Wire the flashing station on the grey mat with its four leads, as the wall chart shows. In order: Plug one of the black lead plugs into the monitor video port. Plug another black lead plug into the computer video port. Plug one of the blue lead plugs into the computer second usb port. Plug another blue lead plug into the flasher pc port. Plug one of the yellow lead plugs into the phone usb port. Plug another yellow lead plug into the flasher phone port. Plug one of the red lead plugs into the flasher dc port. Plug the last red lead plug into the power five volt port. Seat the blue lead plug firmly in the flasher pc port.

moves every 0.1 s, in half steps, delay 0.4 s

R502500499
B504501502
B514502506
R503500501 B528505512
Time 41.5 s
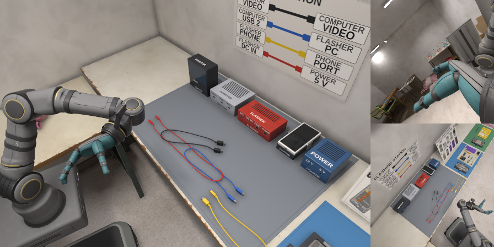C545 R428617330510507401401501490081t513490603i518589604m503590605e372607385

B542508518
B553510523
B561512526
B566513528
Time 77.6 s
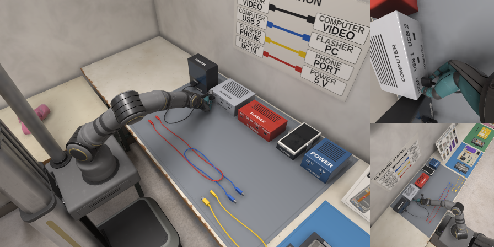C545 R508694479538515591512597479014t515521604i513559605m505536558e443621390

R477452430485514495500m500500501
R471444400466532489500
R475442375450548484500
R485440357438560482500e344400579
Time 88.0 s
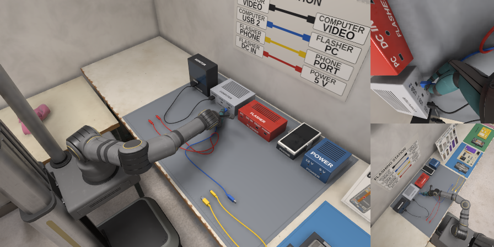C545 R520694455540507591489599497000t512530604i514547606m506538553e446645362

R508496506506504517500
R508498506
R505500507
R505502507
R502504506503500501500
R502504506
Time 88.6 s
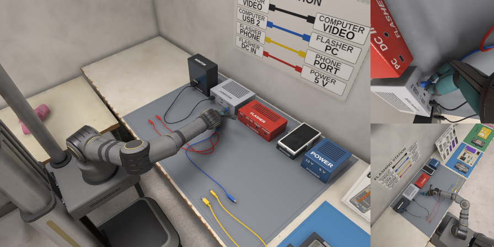C545 R521694455541508591482598500000t512530604i514547606m506538553e447646363

hold
R503498503
R505498502501500502500t502511497i502489496
Rt502513496i502487495
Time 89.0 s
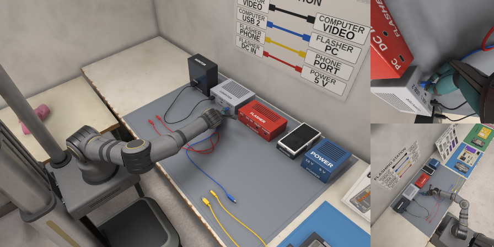C545 R522694456541507591481598501000t512530604i514547606m506538553e448647364

R506500504t503515495i503485494
Rt503516494i503483493
Rt503518493i502481492
R503498503502500499500t503519492i501479490
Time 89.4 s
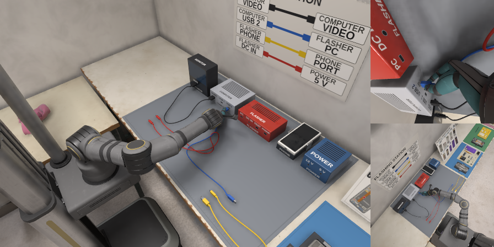C545 R522694456541507591480598501000t511530604i514547606m506538553e448648364

hold
hold
hold
R503498501497500491500t505517493i503481491
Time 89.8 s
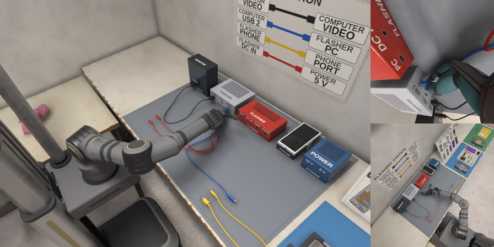C545 R522695456541507591480598502000t511532604i516547606m506538553e448648364

R501498504491500482500t504515495i502483493
R501498504489498474500t504514496i502484494
R501498504487498471500t503512496i500485494
R503498503487498469500i499485494
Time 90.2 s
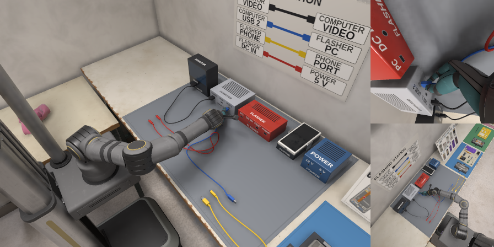C545 R522695457541506591480598502000t510532604i514547606m506538553e448648364

R501500502487498469500i503486495
R501500502487498469500t503512496
R501500504487498469500t503511496
R501498504487498469500i501486495
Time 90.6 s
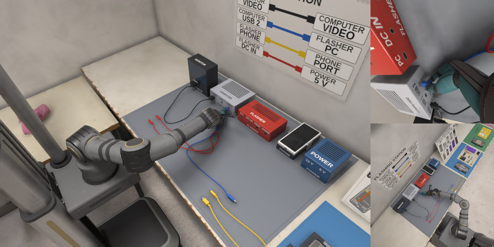C545 R522694457541507591492600497000t510531604i513547606m506538553e447646364

R501498504487498471500
R501498504490498478500
Rt502511497
hold
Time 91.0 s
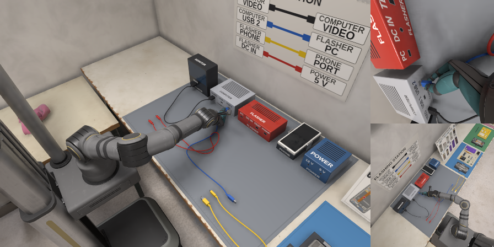C545 R522695456541507591508599489000t512532604i515548606m506538553e446641365

hold
Ri502487495
hold
hold
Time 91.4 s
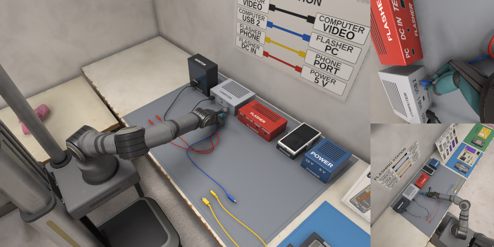C545 R522695456541507591518597485000t512531605i513548606m506538553e445635368

Rt501509497i502489496
Rt501508497i502491497
R503498503505500507500t501507498m500500501
R503498503508502516500t501506498i501492498m500499502
R505498502511502526500i501493498m500499503
R505498502513502529500t501505499
R503498503513502531500t501505499i501493498m500500502
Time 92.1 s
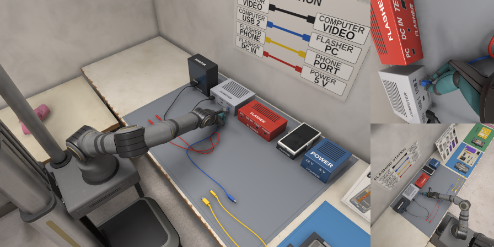C545 R522695456541507591519597484000t512531605i514548606m506538553e445635368

R503498503515502531500m500500502
R503498503515502531500t501505499
R503500503515502531500e511530500
R503500503513502531500m500500501
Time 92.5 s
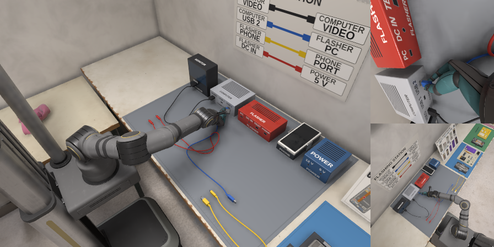C545 R522694457541507591507599489000t512530605i514548606m506537556e446639366

R503500503513502529500
R503500503510502522500
hold
hold
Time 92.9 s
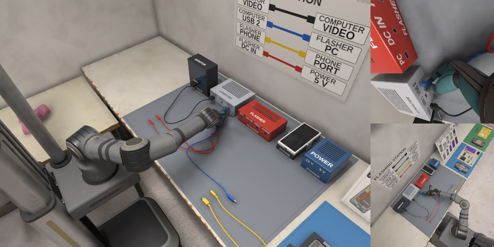C545 R522694457541506591491600497000t511530605i513547606m506537557e447645364

hold
hold
Rt503510497i502490497m500500501
Rt504517494i503482493m500500499
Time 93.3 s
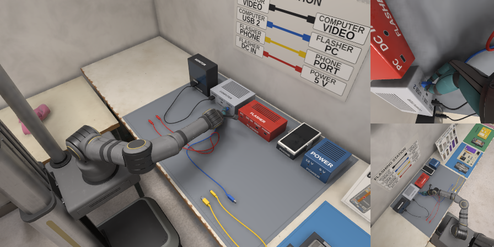C545 R522694457541506591480598502000t510530605i513547606m506537558e448648364

R504500505t505524490i505476489m500500498
R506498504502500499500i504476488
R506498506501500497500m500500497
R507498508
R510498509m500500498
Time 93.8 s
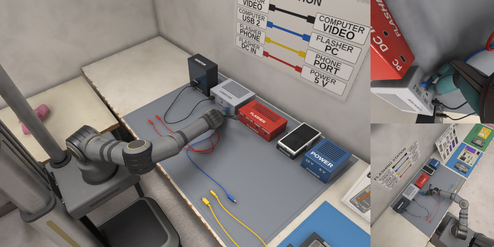C545 R522694457541506591480598502000t510530605i514547606m506537559e448648364

R510498509
Rm500501498
hold
hold
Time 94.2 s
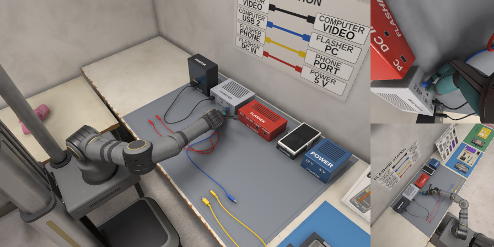C545 R523694457541506591481598503000t509531604i514546606m506537555e448648364

hold
hold
Rt507529485i506469482
Rt507531484i507468481
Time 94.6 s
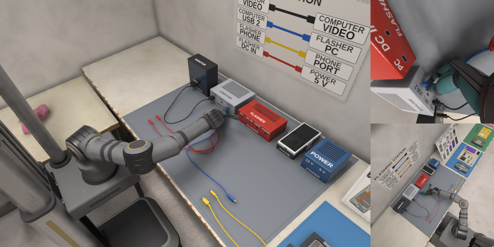C545 R523694457541506591481598503000t509532604i513546606m506538553e449649365

R509498507502500499500
R510496509t508531484i507467480
R510496509503500501500
R510496511
R512496510
R513496512502500499500
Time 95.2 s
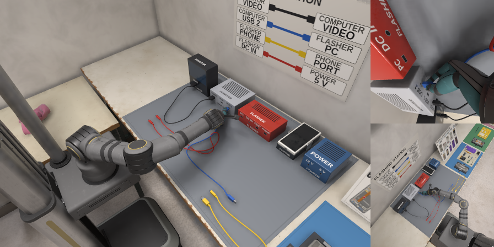C545 R523695457541506591481598503000t508533604i513546606m506538553e449649365

hold
hold
hold
hold
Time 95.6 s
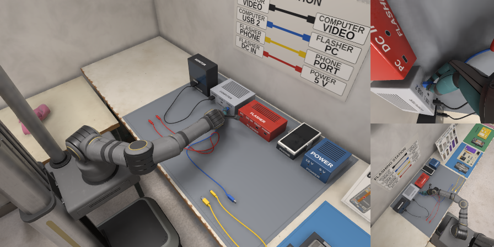C545 R523695457541505591480598503000t508533604i513547606m506538553e449649365

hold
R511494513
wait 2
R511496513
R511496513502502499500
hold
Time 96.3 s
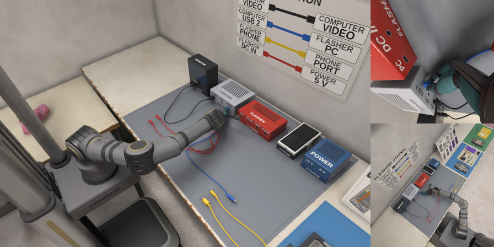C545 R524695457540505591480598504000t507533604i513547606m506538553e449650365

R513494512
hold
hold
R513496512
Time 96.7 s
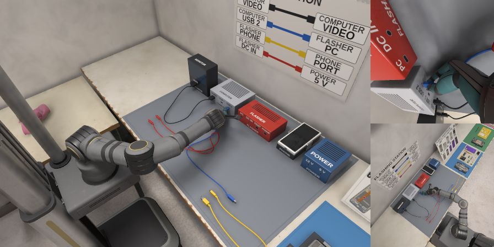C545 R524694457541505591479598504000t507534604i513547606m506538553e449650366

hold
R512496515
hold
hold
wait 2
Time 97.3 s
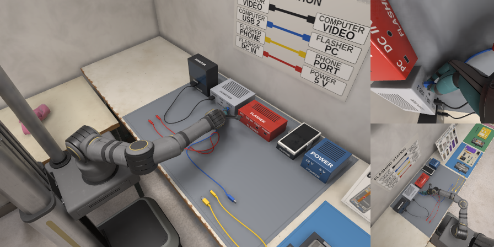C545 R524694457541505591479598504000t506534603i513547606m506538553e449650366

hold
R505496507t505515494i503481492
R500498500t500499500i500499500
R499498498i499500500
R499500498t500497500i499500499
Rt500498500i499501499
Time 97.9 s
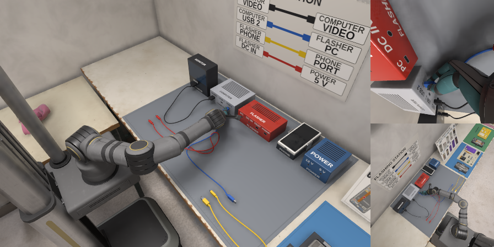C545 R524694457541505591479598504000t506535603i513548606m506538553e449650366

R497500499499500498500t500498500i499502499
R496500499498500494500t503492501i498507499m500499504
R493502498496498489500t505492501i499506499m500499503
R489502498493498486500t506495501i500503500m500499506
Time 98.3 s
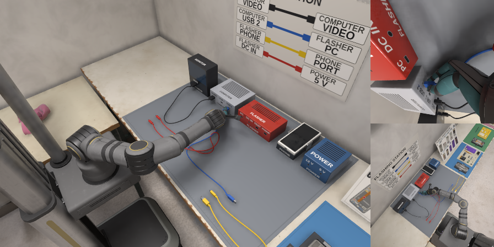C545 R524694457541504591480598504000t506532603i514550607m506538553e449650365

R489502498492498484500m500500504
Ri500499500
R495500498497500492500t501500500m499501503
R497500499m500500502
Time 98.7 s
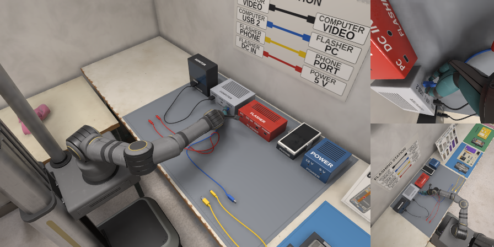C545 R524694457541504591482598504007t508526604i512555606m506537555e449649364

Ri500499500m500500502
hold
Rm500500501
Rm500500501
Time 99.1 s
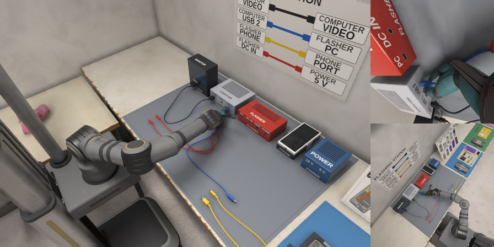C545 R522695457541504591489599500009t512524604i513555606m505537560e448647363

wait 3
Rt501504500i501494500
hold
Rt501504500i501493500
Rt500504500i500493500
Rt500504500i500499499
Rt499500500i501496499
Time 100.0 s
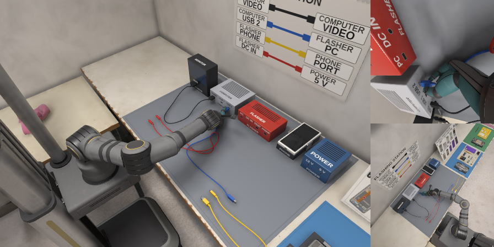C545 R522695457541504591489599500007t512525604i513553606m506537562e447647363

Rt501512496i503484494m500500499
Rt503523490i505473488m500500497
Rt504531484i506467481
Rm500500497
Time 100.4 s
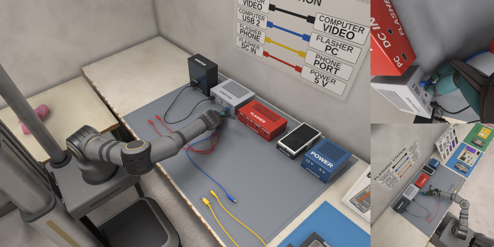C545 R522695457541504591489599500001t513529605i513548606m506537562e447647363

Rm500500497
hold
Ri507467480m500500497
hold
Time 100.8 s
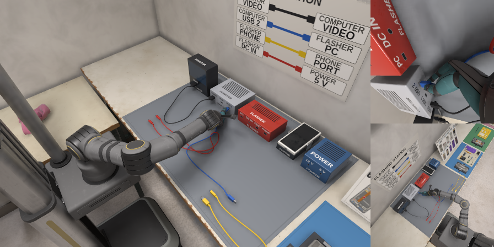C545 R522695457541504591489599500000t513530604i514545606m506537560e447647363

hold
R503498503t504531484m500500498
R506498504
R507496508
R510496509t505531484m500501498
R512496510
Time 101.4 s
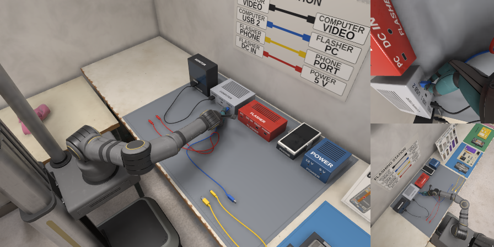C545 R522695457541504591489599500000t512531604i514545606m506537555e447647363

R515496512
R515494514
R516494515
hold
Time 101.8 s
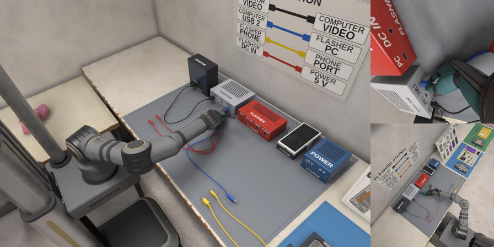C545 R522695457541504591489599500000t511531604i514546606m506537553e448647364

hold
hold
hold
hold
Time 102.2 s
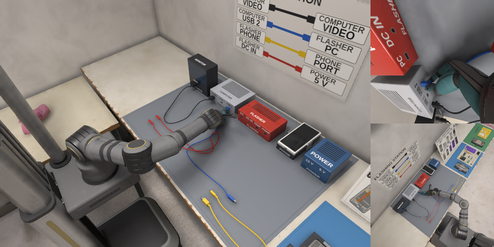C545 R523695458541505591489599500000t511531604i513546606m506538552e448648365

R503498501
R496498495
R494498494
hold
R497498497
hold
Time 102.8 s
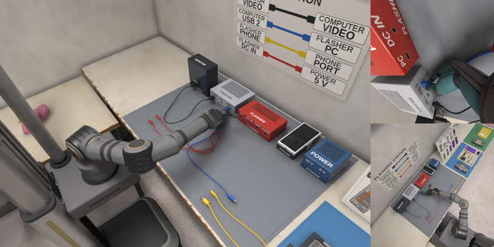C545 R523695457541505591489599500000t511532604i513546606m506538552e449648365

hold
Rt504527486i506469482m500500501
Rt502513494i502486493m500499504
Rt501496500i500505499m500498507
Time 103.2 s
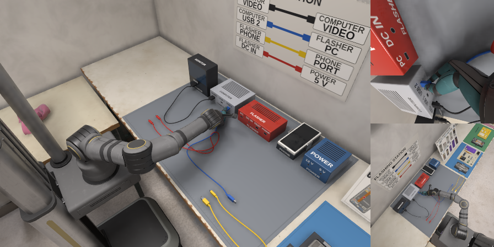C545 R523695457541504591489599500000t512531604i514546606m506538552e448647364

Rt500489500i499513499m500499505
Rt500488500i499513499
Rm500500502
Rt500497500i500503500
Ri500502501
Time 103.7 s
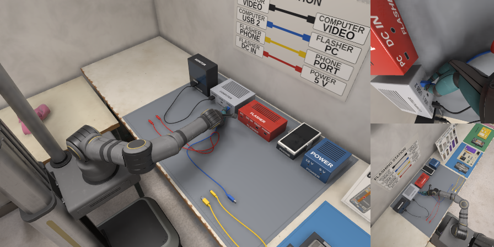C545 R523694457541504591489599500000t512530604i513547606m506537556e448648364

Ri500502501m500500502
hold
R496494484497502499500
R486480456495504498500i500502500m499500501
R476464428485514493500
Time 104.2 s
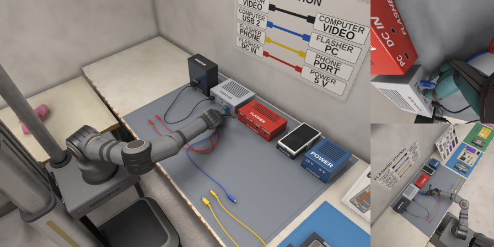C545 R523694457541504591489599500015t512519604i513558605m506536560e448647364

R467452408466530489500i500500499
R464452394450544484500i500499500
R463456386436554482500
R467462378429558485500
R471462372428562490500
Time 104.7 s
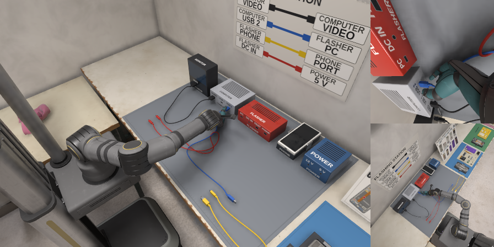C545 R522692452543506590490600498016t512519604i513560606m505536562e445644361

R476462368427564492500
R480462367427564497500
R484466367426564501500
R487470369426564507500
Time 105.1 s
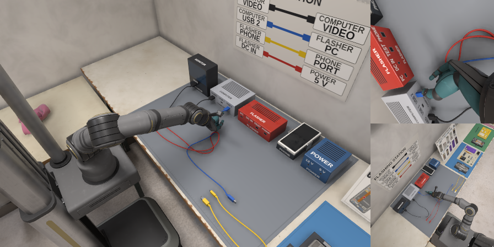C545 R517687438560522577495597477016t512520604i513559606m505536562e430615368

R490478372426564512500
R494486375428564517500
R496496381427564522500
R499506386431564527500
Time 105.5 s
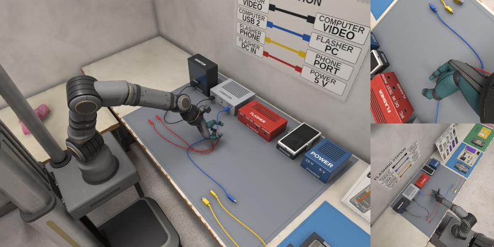C545 R513683414581545537482580442015t512520604i513559606m505536562e417602386

R503514395433564532500
R504522403435564538500
R508532414437564544500
R510540426440562547500
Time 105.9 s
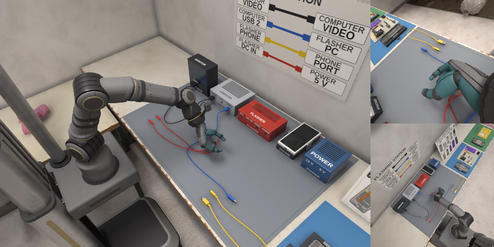C545 R512681394582557491456552427015t512520604i513559606m505536562e422604389

R510548439448556546500
R508552452460544538500e576632541
R506546468473530525500e549602536
R502532482
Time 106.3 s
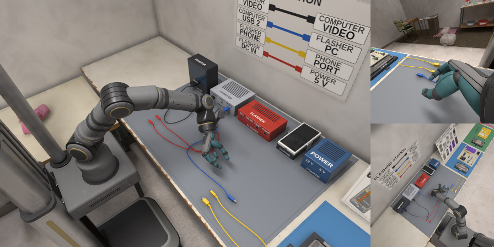C545 R511683377561560448427517434015t512520604i513559606m505536562e439616391

hold
hold
hold
hold
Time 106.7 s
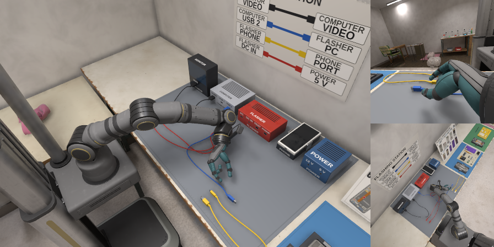C545 R512690367531555423412487455015t512520604i513559606m505536562e452636396

hold
hold
R504500488501498502500i500498499
R506502475t501507499i501492498m500500499
